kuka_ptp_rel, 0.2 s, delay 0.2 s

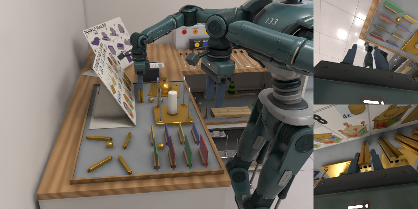R joints 88 31 -103 67 -86 77 -143, 574 -211 104, 0 1 -100, -2 -100 -1, 29. L joints 114 72 -98 116 -77 100 -125, 381 324 284, 0 0 -100, 18 -98 0, 47. Torso joints 486. Base. Camera 613 1070 665, -8 -88 -46, -100 9 -1

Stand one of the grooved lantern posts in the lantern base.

R: PTP_REL {A1 0.24, A2 0.04, A3 0.08, A4 0.15, A5 0.08, A6 0.26, A7 0.08}
R: GRIP(0.2)
